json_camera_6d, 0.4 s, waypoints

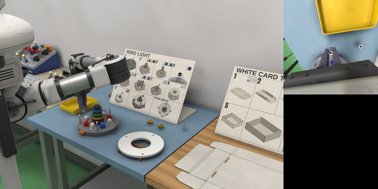R -280 56 1462, 2 92 39, 58 -32 75, 12. Base. Camera 668, -2 -92 -38
{"arm": {"position": [-0.280, 0.056, 1.462], "rotation": [-0.814, -0.213, 0.540, 0.581, -0.323, 0.747], "gripper": 0.012}, "base": [0.000, 0.000, 0.000]}

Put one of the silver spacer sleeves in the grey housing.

{"arm": {"position": [-0.274, 0.044, 1.367], "rotation": [-0.999, 0.010, 0.031, 0.025, -0.385, 0.923], "gripper": 0.000}, "base": [0.000, 0.000, 0.000]}
